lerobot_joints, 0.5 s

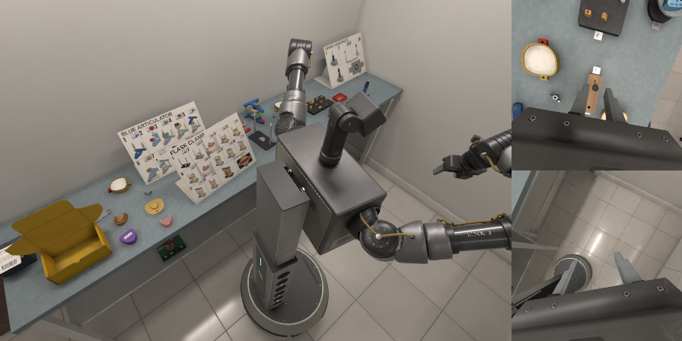R joints 122 34 -96 112 -68 18 -59, 519 -134 354, 23 34 -91, 82 -57 0, 62. L joints -45 133 -42 82 15 28 -37, 411 741 140, 21 4 -98, 24 -97 1, 28. Torso joints 778. Base. Camera -388 -414 1102, 27 59 -76, 91 -41 0
{"right_j1.pos": 122.0, "right_j2.pos": 34.1, "right_j3.pos": -95.8, "right_j4.pos": 112.4, "right_j5.pos": -68.1, "right_j6.pos": 18.3, "right_j7.pos": -59.0, "right_grip.pos": 56, "left_j1.pos": -44.8, "left_j2.pos": 133.1, "left_j3.pos": -41.7, "left_j4.pos": 81.6, "left_j5.pos": 15.4, "left_j6.pos": 28.1, "left_j7.pos": -36.5, "left_grip.pos": 25, "t1.pos": 777.6, "forward.pos": 0.0, "left.pos": 0.0, "turn_left.pos": 0.0}

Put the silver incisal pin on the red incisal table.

{"right_j1.pos": 121.9, "right_j2.pos": 34.1, "right_j3.pos": -95.8, "right_j4.pos": 112.3, "right_j5.pos": -68.1, "right_j6.pos": 18.2, "right_j7.pos": -59.1, "right_grip.pos": 56, "left_j1.pos": -47.6, "left_j2.pos": 132.3, "left_j3.pos": -40.7, "left_j4.pos": 81.4, "left_j5.pos": 16.3, "left_j6.pos": 25.5, "left_j7.pos": -36.5, "left_grip.pos": 25, "t1.pos": 778.2, "forward.pos": 0.1, "left.pos": 0.0, "turn_left.pos": 0.0}
